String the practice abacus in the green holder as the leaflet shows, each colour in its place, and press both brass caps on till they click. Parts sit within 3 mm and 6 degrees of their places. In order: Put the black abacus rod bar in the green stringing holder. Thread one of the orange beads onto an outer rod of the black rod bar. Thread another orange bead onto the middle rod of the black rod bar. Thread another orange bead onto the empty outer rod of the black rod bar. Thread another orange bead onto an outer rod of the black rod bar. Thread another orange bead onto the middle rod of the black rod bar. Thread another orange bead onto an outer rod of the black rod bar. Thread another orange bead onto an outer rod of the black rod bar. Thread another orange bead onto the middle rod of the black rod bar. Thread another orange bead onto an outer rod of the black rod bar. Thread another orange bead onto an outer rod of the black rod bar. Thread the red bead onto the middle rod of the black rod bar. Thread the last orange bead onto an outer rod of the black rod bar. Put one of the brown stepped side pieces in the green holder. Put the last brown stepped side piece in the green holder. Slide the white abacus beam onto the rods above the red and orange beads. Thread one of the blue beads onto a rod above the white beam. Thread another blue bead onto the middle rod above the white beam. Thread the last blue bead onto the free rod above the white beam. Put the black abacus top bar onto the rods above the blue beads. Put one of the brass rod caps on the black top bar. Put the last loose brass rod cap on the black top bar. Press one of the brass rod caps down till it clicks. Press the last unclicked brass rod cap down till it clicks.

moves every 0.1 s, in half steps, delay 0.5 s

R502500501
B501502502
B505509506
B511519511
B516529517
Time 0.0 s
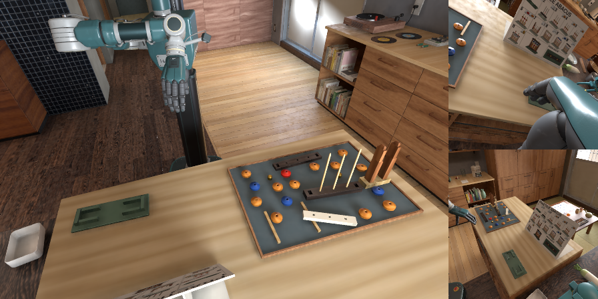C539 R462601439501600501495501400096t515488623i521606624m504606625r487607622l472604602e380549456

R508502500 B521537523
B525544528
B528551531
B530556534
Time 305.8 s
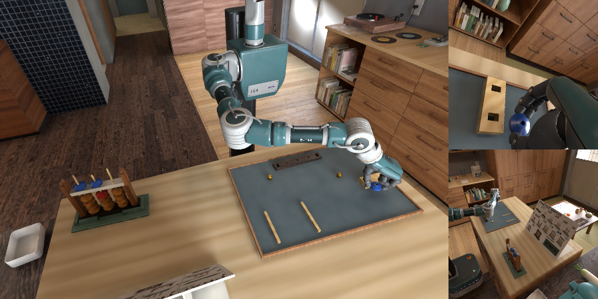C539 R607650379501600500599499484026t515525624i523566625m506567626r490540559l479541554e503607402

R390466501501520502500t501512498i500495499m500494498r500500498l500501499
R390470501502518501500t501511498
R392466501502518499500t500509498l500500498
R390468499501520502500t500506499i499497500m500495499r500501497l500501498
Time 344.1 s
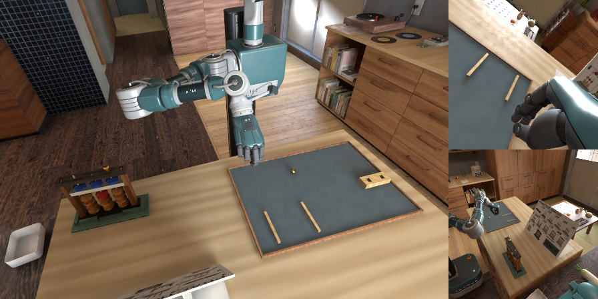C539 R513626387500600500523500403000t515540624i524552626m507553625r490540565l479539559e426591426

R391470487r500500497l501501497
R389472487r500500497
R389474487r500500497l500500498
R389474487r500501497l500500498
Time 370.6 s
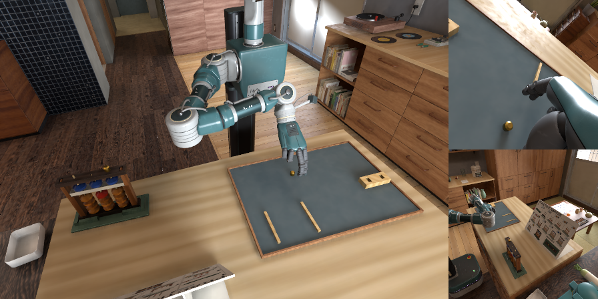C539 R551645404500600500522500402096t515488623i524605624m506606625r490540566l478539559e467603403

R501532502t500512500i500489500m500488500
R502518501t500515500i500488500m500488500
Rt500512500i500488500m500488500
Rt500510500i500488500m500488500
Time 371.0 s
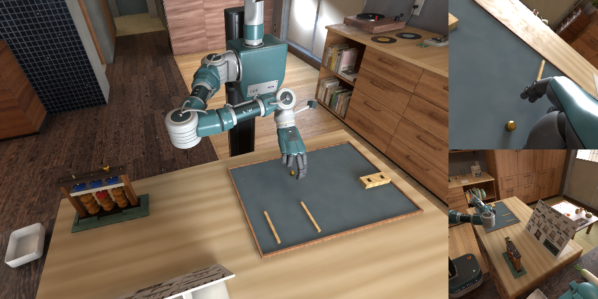C539 R551650402500600500522500402081t515501625i524594626m506599625r490540566l478539559e466605403

Rt500502500i500494500m500488500
Rt500502500i500496500m500495500
Rt500499500
Rt500506499i499496499m500499499
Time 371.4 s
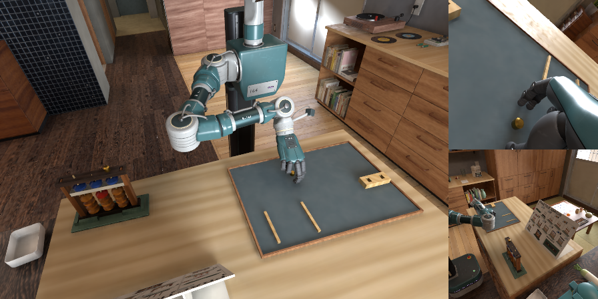C539 R551657402500600500523500403052t515515625i524580626m506584625r490540566l478539559e465608404

Rt500502500i500497500m500497500
Rt500505500i500495500m500496500
Rt500504500m500496500
Ri500495500m500496500
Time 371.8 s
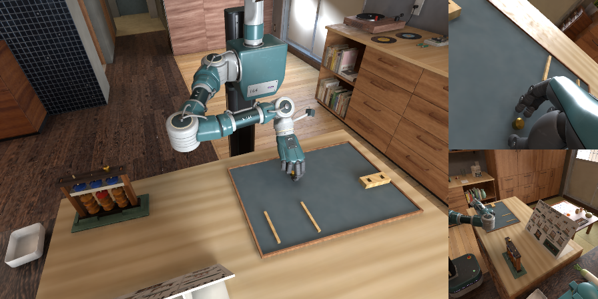C539 R551657402500600500523500403032t515523625i524569626m506570625r490540566l478539559e465608404

Rt500504500i500495500m500496500
Rt500504500i500495500m500496500
Rt500504500i500495500m500496500
Rt500504500i500495500m500496500
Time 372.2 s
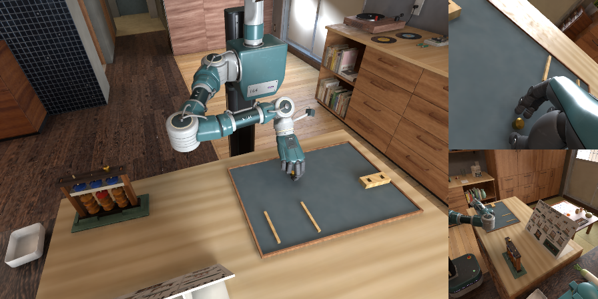C539 R551657402500600500523500403026t515526624i524566625m506568625r490540566l478539559e465608404

Rt500504500i500494500m500496500
Rt500499500i500500499m500496500
Rm500496500
Rt501505499i499496499m500500499
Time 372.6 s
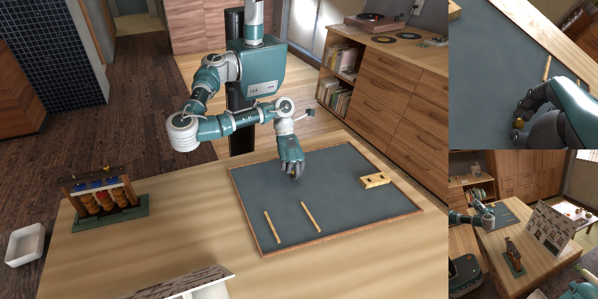C539 R551657402500600500523500403015t515531624i524560626m506563625r490540566l478539559e465608404

Rt501511497i499493499m500499499r500500498l501500499
Rt501510498m500500499r500500497l501500497
Rt501507498i499495498
Rt501507498i498495498m500497499r500500497l501500497
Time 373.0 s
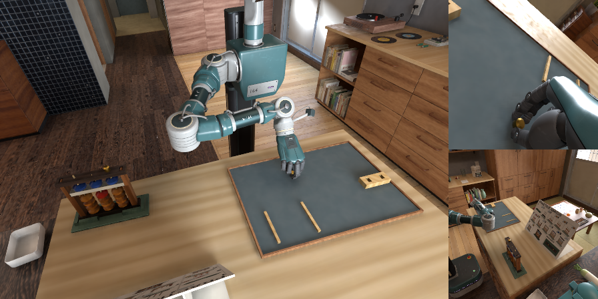C539 R551657402500600500523500403010t515533625i524556626m506559625r490540566l478539559e465608404

R501494504t501508498i498494498r500500497l500500498
R501484504l500500498
R501476502t502509498r500500497l500501498
R501474502l501501498
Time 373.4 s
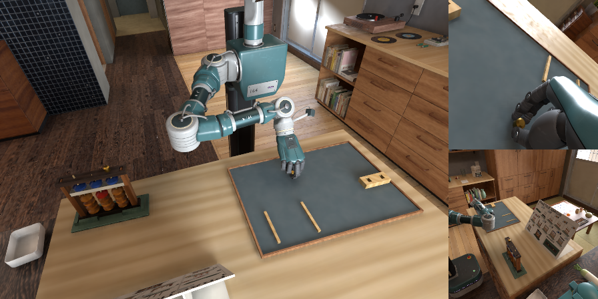C539 R551657402500600500523500403008t514534624i524555626m506559625r490540564l479539558e465608404

R501480502r500501497l501501498
Rl500501498
hold
hold
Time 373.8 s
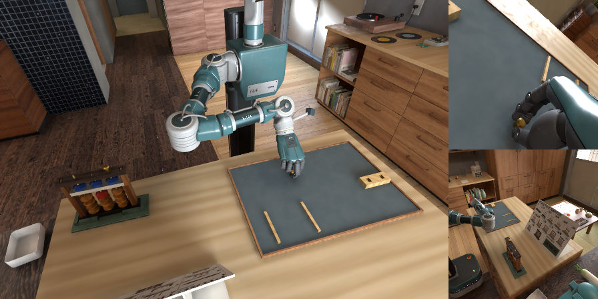C539 R551655402500600500523500403008t514534624i524555626m506558625r490540561l479539555e465608404

R490486501i499493498r499501499l500501499
R472474497
R445460490
R422456486r500502499e408470534
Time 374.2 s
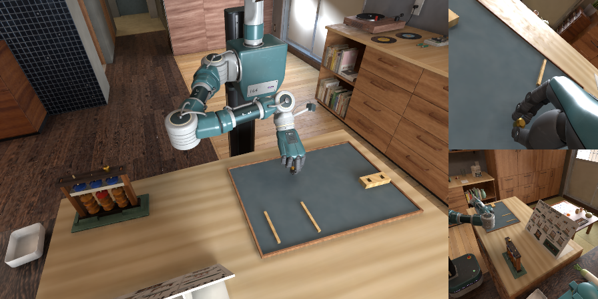C539 R551652402500600500523500403007t514535625i524555626m506558625r491541558l479540553e465606404

R406452482e391466549
R402454483e384470561
R400456482e392474573
R398458482
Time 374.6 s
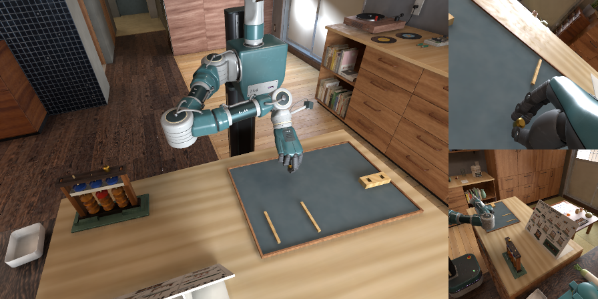C539 R547648402500600500523500403007t514535625i525555626m506559625r490542557l478542551e462605404

R397458481
R397460481
R397460479
R397460481498502501500
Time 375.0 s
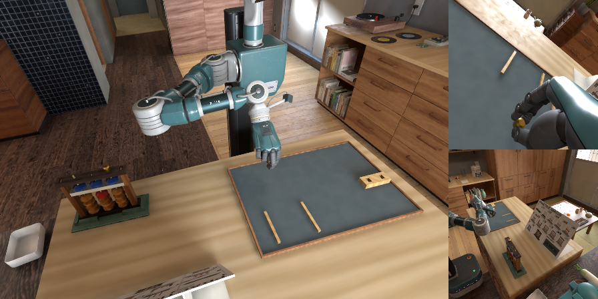C539 R527639397500600500523500403007t514534625i525555626m506559625r490543556l478542551e442598413

R395462481t503509497i497493497
R395462481t503510497i497492497m500496499
R395464479
R395464481t503511497m500496498
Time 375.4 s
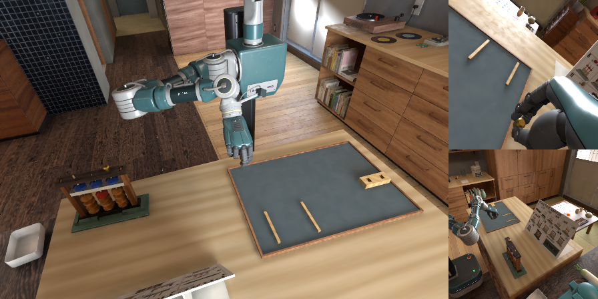C539 R506631393500600500523500403007t514535625i525555626m506559625r490543556l478542551e421595431

R395464481e477502568
R395466481i498491496e483506561
R395468479e487508549
R393468480
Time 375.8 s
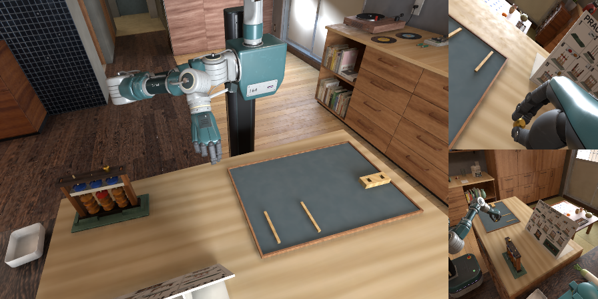C539 R484623388500600500522500402007t515534624i524555626m506558625r490543556l478542551e409593451

R393468482
R393470482
R395472481
R393472480498502501500
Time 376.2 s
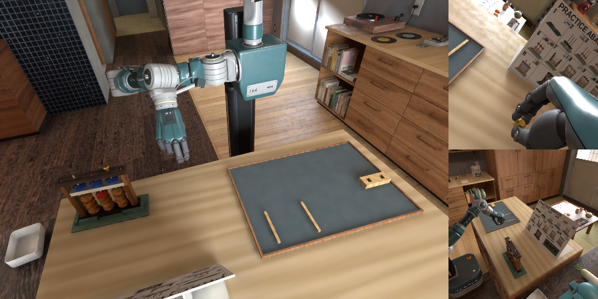C539 R462616384500600500522500403007t515534625i524554626m506558625r490543556l478542551e405593466

R393474480
R393478480
R393482480
R393486480
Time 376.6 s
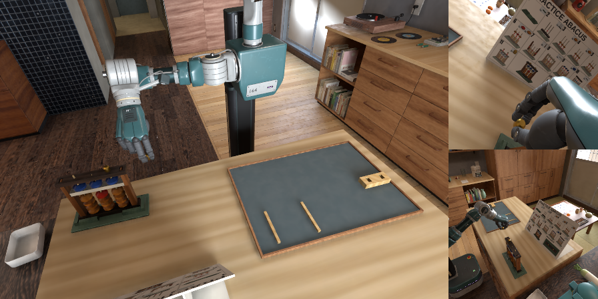C539 R439610379500600501522501403007t515534625i524554625m506558625r490543556l478542551e403594472

R397494481
R406506482
R433518489
R463524494
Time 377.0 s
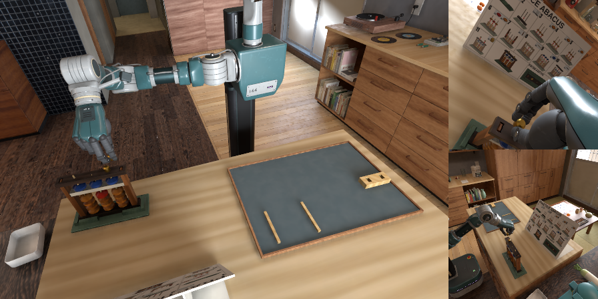C539 R417605375501600500522500402007t515534625i524554625m506558625r490543556l478542551e404593471

R485516500
hold
R503498503499500502500
hold
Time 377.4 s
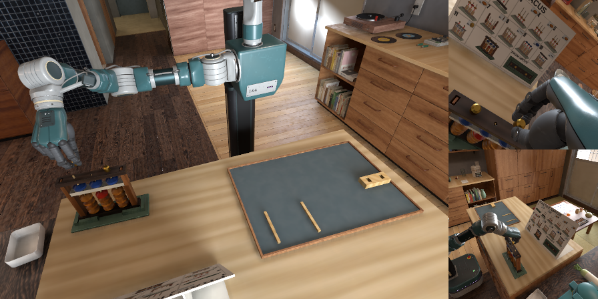C539 R396605370501600500522500402007t515534625i524554625m506558625r490543556l478542551e405593465

R502498501
hold
R502506501
R502514501
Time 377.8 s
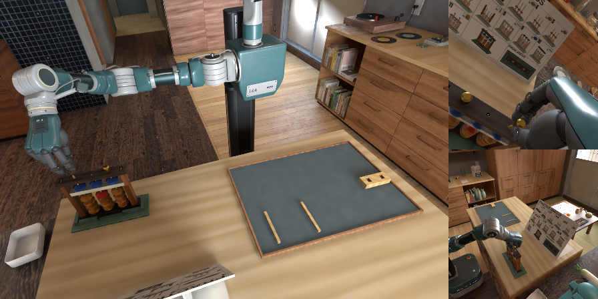C539 R393608370501600500522500402007t515534625i524554625m506558625r490543556l478542551e405593465

R502516501
R502514501i498492497m500498499
R503512503
R503512503e498506501
R501510504e498506499
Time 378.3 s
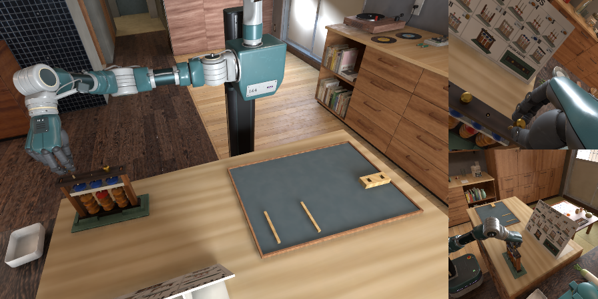C539 R393609370500600500522500402007t515534625i524554625m506558625r490543556l478542551e405593465

R501510502e498506499
hold
hold
hold
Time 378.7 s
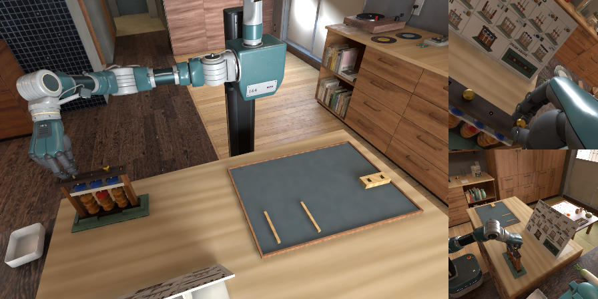C539 R393612370500600500522500402007t515534624i524554625m506558625r490543556l478542551e404593466

hold
hold
R505498503
R505496503
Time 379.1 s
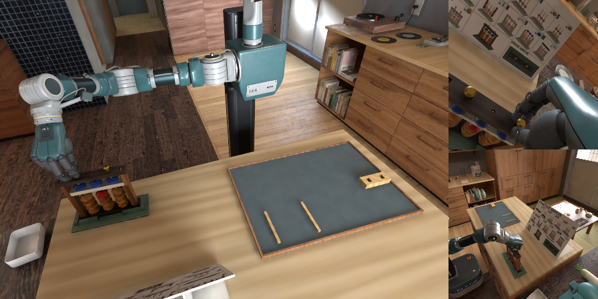C539 R393614370500600500522500402007t515535624i524554625m506559625r490543556l478542551e404594467

hold
hold
hold
R503498503t501505499i499496499m500498500
Rt501500500i500499500m500499500
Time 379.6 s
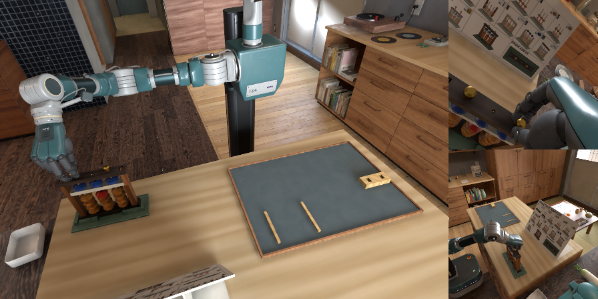C539 R393614370500600500522500402007t515535624i524554625m507559625r490543556l478542551e404594467

Rt500499500i500501500m500501500
Rt500498500i500502500m500502500
Rt500498500i500503500m500503500
Rt501497500i500503500m500503500
Rt501493500i500511500m500509500r500498503l500498502
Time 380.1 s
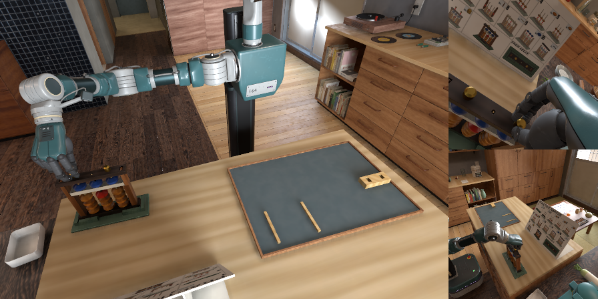C539 R393614370500600500522500402007t514535624i524554626m507559625r490543556l478542551e404594467

Ri500511500r500497504l501497503
Rm500505500r500498507l500498505
Rm499500500
Rm500499500r500499503l500500503
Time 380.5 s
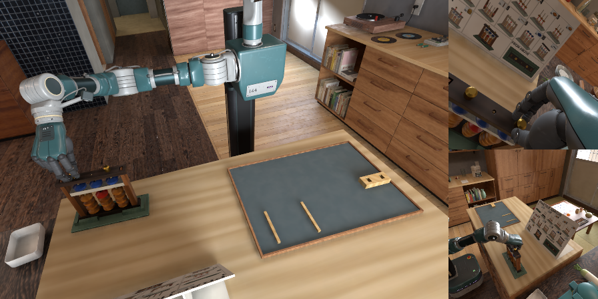C539 R393614370500600500522500403012t514532625i524557626m507561625r490543556l478542551e404594467

Rr500500502
R503490503r500500502l501500502
R503476503r500500502
R501464502r500500502l500500502
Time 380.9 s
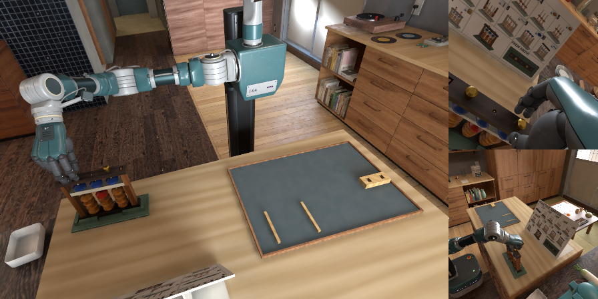C539 R393614370500600500522500402028t515526625i524568626m507570625r490540560l479539554e404594467

R496462499
R494472500l500500501
R498486501
hold
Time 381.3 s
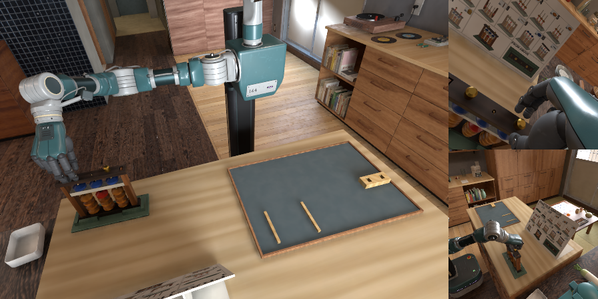C539 R393613370500600500522500402028t515525625i524568626m507569625r490540565l479539558e404594467

hold
hold
Rt504502500i500504500m500501500
Rt528515497i501518500m500513504r500499505l500500501
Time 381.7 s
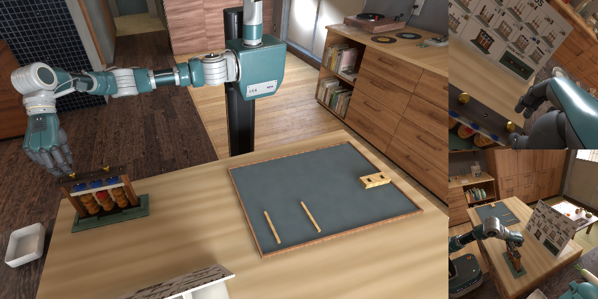C539 R392607369500600500522500402028t515525625i524568626m507569625r490540566l478539559e405593463

Rt547534485i502547492m500542502r498509534l500499513
Rt547552468i502563478m499569487r493551554l493521540
Rt521559457i501550476m498565476r492596531l483565537
Rt495549461m498544474r494590502l479578514
Rt486529478i500508492r499556478l486560489
Rt493510491i499499501m499505495l496524487
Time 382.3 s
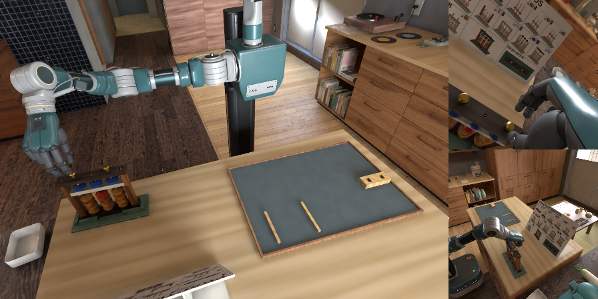C539 R392607369500600500522500402030t523528625i524574626m507572626r490540567l478539560e405593463

Rt498494506i493478517m499479515r501498501l500505496
Rt495479513i490443527m499431521r502453519l503479512
Rt484465513i493421519m501400490r506410501l511442510
Rt471456503i498431505m502418459r507411463l517425480
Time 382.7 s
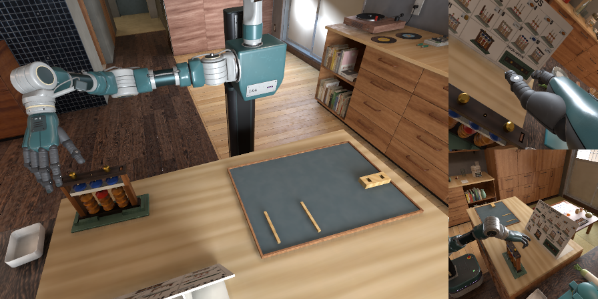C539 R392607369500600500522500402035t567592583i526637604m505647608r482624614l463594603e405593463

Rt471461495i500462497m503459452r505447451l513445460
Rt480476493i500486497l509479463
Rt491490495i500496499l504497485
Rt495497497i501496499r500500494l502500494
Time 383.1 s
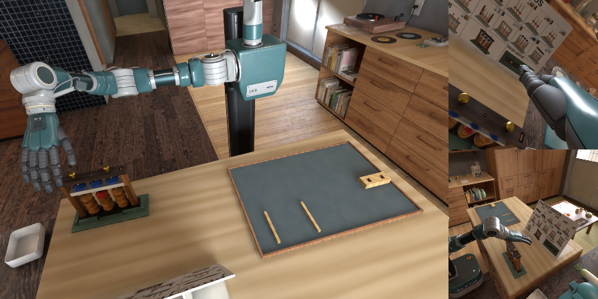C539 R392607369500600500522500402012t557595582i520617619m504627620r483629611l460614594e405593463

R501504504t497498498i500498499m500500499r500500495
R501514504t498498499
R501520504502500499500l500500499
R501518502
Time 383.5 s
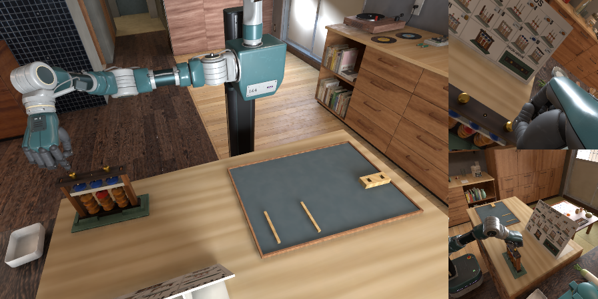C539 R392607369500600500522500402000t526548584i517551626m506544577r490540573l476539566e405593463

R501514502i500502501
R501512502i500502501
R503512503
R502516501
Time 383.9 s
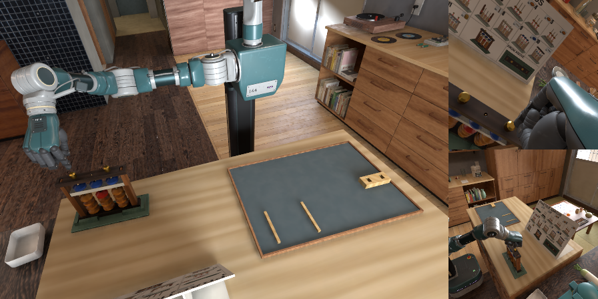C539 R392608369500600500522500402000t521544580i517547624m506544574r490540567l478539560e405593464

R501518502500500500500i499503501
Ri499504501
R501512502i499505502
R501504502
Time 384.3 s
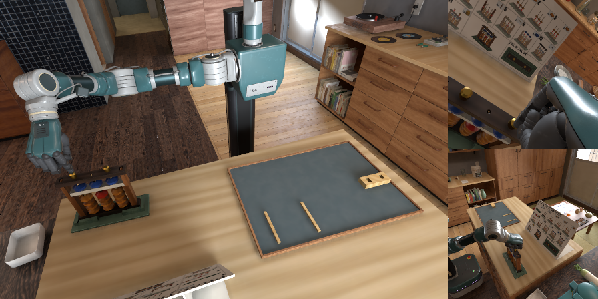C539 R392611370500600501522500402000t521544580i518546624m506544574r490540566l478539560e405593465

R501494502
R502486501i499506502
R502478501i499504501
R505472503i499500500
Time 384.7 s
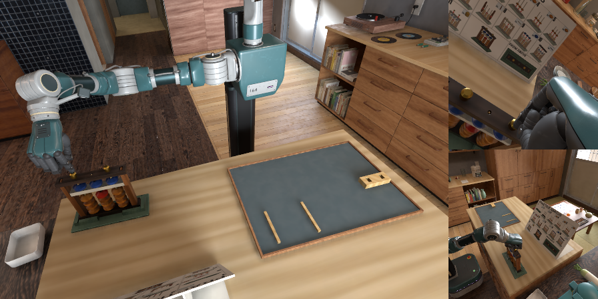C539 R392612370501600499522499402000t521544580i518545623m506544574r490540566l478539560e405593466

R505476503i500498499
hold
hold
hold
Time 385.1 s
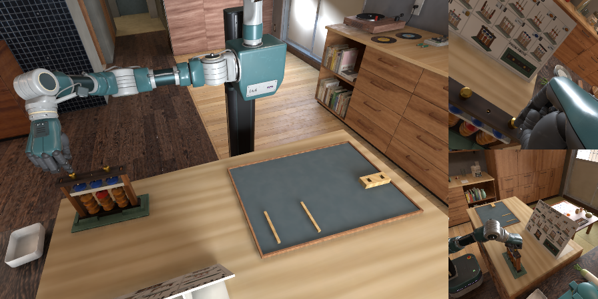C539 R392611370501600500522500402000t521544580i517549625m506544574r490540566l478539560e405593465

R516498504
R531498508
R550498515
R563498518
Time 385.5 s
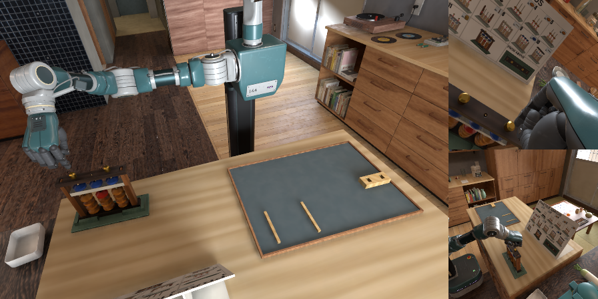C539 R392607369500600500522500402000t521544580i517548624m506544574r490540566l478539560e405593463

R571498518
R571500516
R558500515
R541500512
